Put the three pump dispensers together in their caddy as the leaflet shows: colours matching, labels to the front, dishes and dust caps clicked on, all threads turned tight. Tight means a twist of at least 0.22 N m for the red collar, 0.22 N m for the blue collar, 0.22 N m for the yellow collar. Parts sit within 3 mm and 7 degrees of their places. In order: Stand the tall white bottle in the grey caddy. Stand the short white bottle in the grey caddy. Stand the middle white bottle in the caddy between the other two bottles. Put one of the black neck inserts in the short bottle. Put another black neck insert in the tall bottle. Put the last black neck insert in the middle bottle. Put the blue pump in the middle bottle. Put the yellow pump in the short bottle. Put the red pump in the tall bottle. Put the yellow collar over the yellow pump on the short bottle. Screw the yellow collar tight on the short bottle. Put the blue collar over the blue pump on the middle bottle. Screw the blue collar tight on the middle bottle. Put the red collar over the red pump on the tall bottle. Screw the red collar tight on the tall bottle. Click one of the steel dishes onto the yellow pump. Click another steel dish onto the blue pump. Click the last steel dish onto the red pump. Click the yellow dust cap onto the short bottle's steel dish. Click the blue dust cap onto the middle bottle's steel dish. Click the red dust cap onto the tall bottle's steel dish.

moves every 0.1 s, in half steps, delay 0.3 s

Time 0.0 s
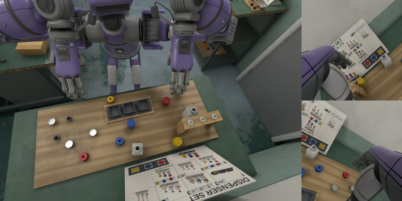C565 R445613316500600500508500400096t515488623i521606624m504606625r487607622e371589342 L521605319500600500492500600096t515512623i521394624m504394625r487393622e574599372

hold
B496498506
B488494521
B477489540
B469484554
B467483556
B471485549
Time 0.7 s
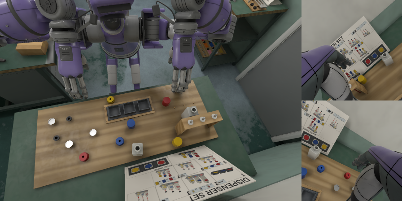C565 R447613317500600500511500401096t515488623i521606624m504606625r487607622e372589342 L523605323500600500489500599096t515512623i521394624m504394625r487393622e574599377

B481491532
hold
hold
hold
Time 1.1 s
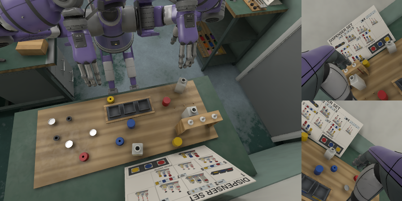C565 R454613330500600499526499403096t515488623i521606624m504606625r487607622e377589342 L528604347500600499474501597096t515512623i521394624m504394625r487393622e572599406

hold
hold
hold
hold
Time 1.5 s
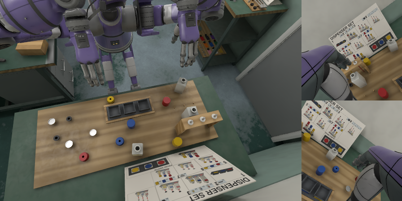C565 R455613329500600500527500404096t515488623i521606624m504606625r487607622e377589341 L529605347500600500473500596096t515512623i521394624m504394625r487393622e571599410

hold
hold
Ri501500500m501500500r500484501
Ri502500500r500456492
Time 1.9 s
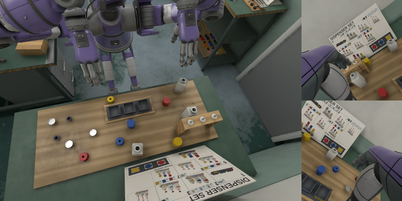C565 R455613330500600500527500404096t515488623i521606624m504606625r487607622e377589341 L529605348500600500473500596096t515512623i521394624m504394625r487393622e571599410

Ri502500500m502500500r502439465
Rr503455448
hold
Rr501497482
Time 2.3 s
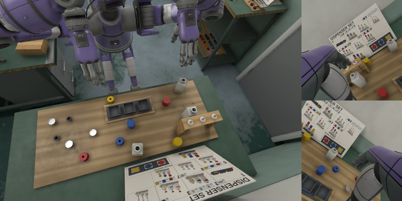C565 R455613330500600500527500404096t515488623i523605624m505606625r487572618e377589341 L529605348500600500473500596096t515512623i521394624m504394625r487393622e571599410

Rr500499494
Rr500500496
R502502501r500501497
R505508506505498497500
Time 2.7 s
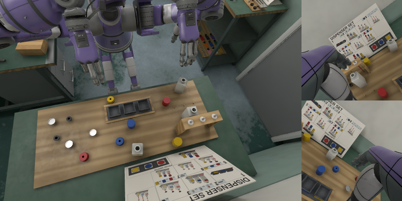C565 R455613330500600500527499404096t515488623i523606624m506606625r490540570e377589341 L529605348500600500473500596096t515512623i521394624m504394625r487393622e571599410

R509516513514496494500
R513526520522496490500e495512496
R519534528529496487500e488514497
R524538540538496484500e487520494
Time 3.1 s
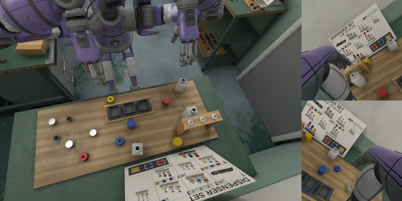C565 R456614331501600502527501404096t515488623i523606624m506606625r490540566e378590341 L529605348500600500473500596096t515512623i521394624m504394625r487393622e571599410

R527540551548496479500e488530490
R530538561555498474500e480536490
R532530568565500471500e479538492
R536520577575506470500e480544490
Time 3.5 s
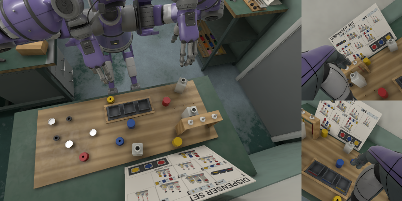C565 R459620337509598520531517406096t515488623i523606624m506606625r490540566e376593340 L529605348500600500473500596096t515512623i521394624m504394625r487393622e571599410

R536502577584512468500e477546493
R537482573591518466500e471546498
R539458559599526466500e473548499
R541436539609534467500e475546501
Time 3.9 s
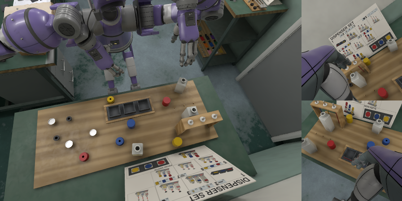C565 R468625355529570565537554425096t515488623i523606624m506606625r490540566e372600338 L529605348500600500473500596096t515512623i521394624m504394625r487393622e571599410

R541416510615542471500e472548502
R539402474620548474500e476540505
R535394435626554476500e477532508
R528398402624556482500e481524507
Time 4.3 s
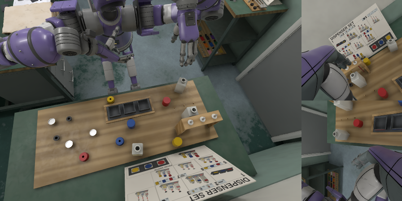C565 R477613366554505584543584468096t515488623i523606624m506606625r490540566e368609338 L529605348500600500473500596096t515512623i521394624m504394625r487393622e571599410

R519404376625556484500e488516505
R508416359627554485500e491510504
R494430348629552485500e495500503
R483454351627550485500e499492502
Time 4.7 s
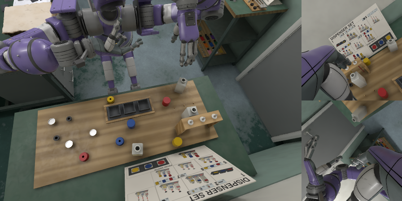C565 R484590350573440532555580524096t515488623i523606624m506606625r490540566e364615339 L529605348500600500473500596096t515512623i521394624m504394625r487393622e571599410

R472474361626548482500e501484502
R465502377623544486500e504484501
R456518393622544483500e502486501
R450542415615542483500e506484502
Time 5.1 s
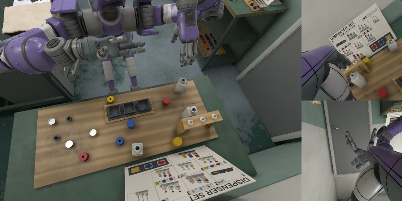C565 R483577317563442449576535555096t515488623i523606624m506606625r490540566e363615339 L529605348500600500473500596096t515512623i521394624m504394625r487393622e571599410

R442556433611544484500e499486504
R432564449607544483500e494490507
R421570464602546486500e491494508
R405572475596550484500
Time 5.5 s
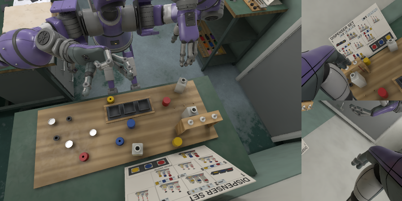C565 R474583297540491409591489541096t515488623i523606624m506606625r490540566e363612340 L529605348500600500473500596096t515512623i521394624m504394625r487393622e571600410

R392570483590552484500
R384564491582554484500
R380560498575554486500
R377554502568554487500e463518529
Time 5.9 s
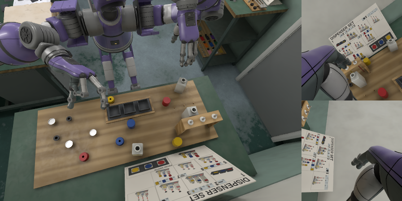C565 R454602288510561422592464484096t515488623i523606624m506606625r490540566e361611342 L529605348500600500473500596096t515512623i521394624m504394625r487393622e571600410

R377548506563552485500e464522529
R384544512554548487500e463522533
R399536517545542490500e471516529
R416528517536536492500
